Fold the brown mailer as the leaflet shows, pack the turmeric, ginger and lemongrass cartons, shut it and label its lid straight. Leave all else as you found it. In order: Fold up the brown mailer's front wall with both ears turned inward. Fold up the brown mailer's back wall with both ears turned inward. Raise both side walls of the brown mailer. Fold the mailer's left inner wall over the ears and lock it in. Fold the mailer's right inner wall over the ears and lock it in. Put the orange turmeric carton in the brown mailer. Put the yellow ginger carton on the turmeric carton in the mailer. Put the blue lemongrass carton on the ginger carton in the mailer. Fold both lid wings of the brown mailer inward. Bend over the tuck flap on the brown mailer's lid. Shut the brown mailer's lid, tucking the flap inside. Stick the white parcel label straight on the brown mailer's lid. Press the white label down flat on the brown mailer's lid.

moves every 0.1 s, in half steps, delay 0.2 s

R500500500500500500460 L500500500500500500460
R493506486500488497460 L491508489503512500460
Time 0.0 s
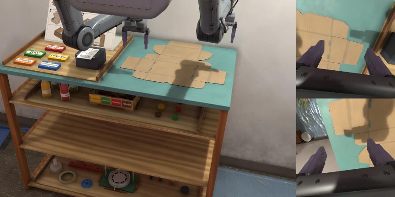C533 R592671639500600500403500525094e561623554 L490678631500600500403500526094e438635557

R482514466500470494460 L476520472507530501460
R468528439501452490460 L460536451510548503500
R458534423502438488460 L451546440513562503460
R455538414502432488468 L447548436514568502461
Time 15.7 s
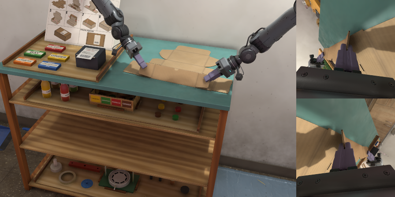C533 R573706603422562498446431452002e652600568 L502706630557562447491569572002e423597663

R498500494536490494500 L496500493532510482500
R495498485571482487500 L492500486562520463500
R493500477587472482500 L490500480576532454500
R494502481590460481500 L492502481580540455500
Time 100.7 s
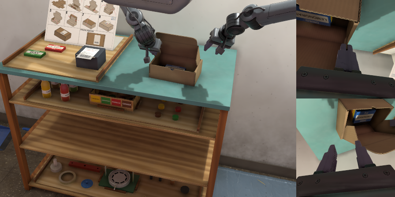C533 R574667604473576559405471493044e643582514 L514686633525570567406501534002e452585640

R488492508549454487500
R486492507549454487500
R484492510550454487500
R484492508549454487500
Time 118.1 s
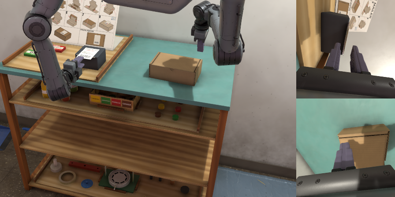C533 R567681629508597523468524408000e574634531 L426695625527500596500400500026e404622552

L506500523
L503500508500500500484
L500500500
hold
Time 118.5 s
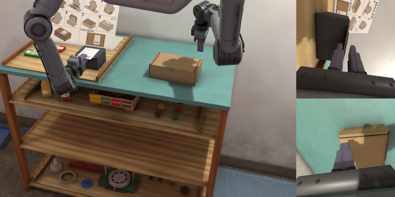C533 R568681629508597523468524408000e574634531 L428694633527500596500400500016e404622553

hold
hold
hold
L495486480e483486482
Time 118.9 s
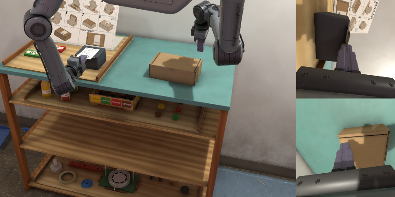C533 R567681629508597523468524408000e574634531 L428694633527500596500400500000e404622553

R498500501 L491472463e471472466
L497468454499498498500e473470459
R500500500500502500500 L517468464501496491500e487480458
L557482480502492480500e524506454
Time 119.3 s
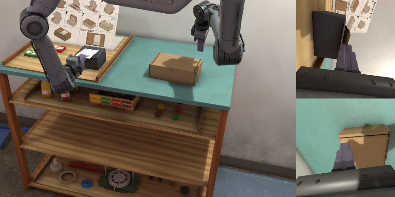C533 R567681629508597523468524408000e574634531 L428691629527500596500400500000e400619549

L592498489503488473500e564530452
R502500499 L611506496505490471500e586544460
L616508500505496473500e592544479
L616506500510506480500e589542501
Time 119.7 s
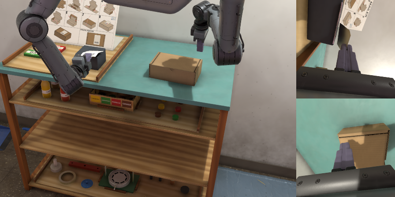C533 R567681629508597523467524409000e574634531 L439687624521496598487401499000e405619539

L622506498514516487500
L625504495519526493500
L625502495523534498500
L626500492524536502500
